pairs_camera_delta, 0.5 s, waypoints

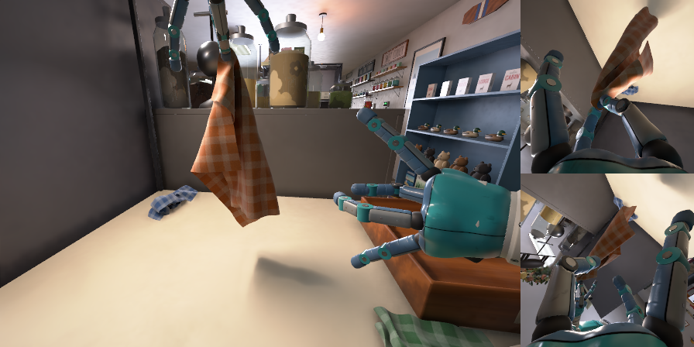R 117 26 261, -66 -12 74, -75 20 -63, 29, tips 0 -21 123, 93 0 111, 0 21 123, -96 0 109. L -52 -179 309, 9 61 78, 24 75 -61, 0, tips 0 -4 121, 76 0 122, 0 -12 126, -75 0 122. Base. Head 9 17. Camera 316, 0 -96 -30

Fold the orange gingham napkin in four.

R: position x=-37 y=-10 z=+6 rotation rx=+4.9 ry=+2.8 rz=-2.9 grip=+1 thumb thumb_x=+0 thumb_y=-1 thumb_z=+0 index index_x=+2 index_y=+0 index_z=-2 middle middle_x=+0 middle_y=+0 middle_z=+0 ring ring_x=-1 ring_y=+0 ring_z=+0 | L: position x=+1 y=+1 z=-1 rotation rx=+0.1 ry=+0.0 rz=-0.1 thumb thumb_x=+0 thumb_y=-11 thumb_z=-7 index index_x=+0 index_y=+0 index_z=+0 middle middle_x=+0 middle_y=+26 middle_z=-16 ring ring_x=+0 ring_y=+0 ring_z=+0 | base forward=+0 left=+0 turn_left=+0.0 | head pan=+0.1 tilt=+0.4
